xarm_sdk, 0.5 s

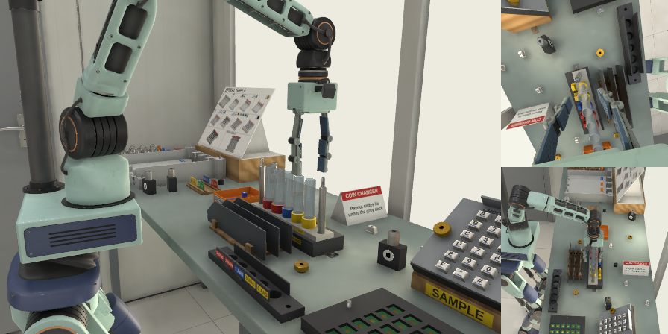R 470 -151 199, 0 0 -100, -100 -8 0, 61. Base. Camera -27 -887 383, 42 88 -21, 90 -43 0
arm.set_servo_cartesian([470.5, -151.4, 198.6, -180.0, 0.1, -85.4])
arm.set_gripper_position(379)
base.move(0.0, 0.0, 0.0)

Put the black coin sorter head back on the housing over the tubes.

arm.set_servo_cartesian([416.1, -179.0, 207.6, -179.9, 0.0, -85.4])
base.move(-0.2, 0.0, 0.0)
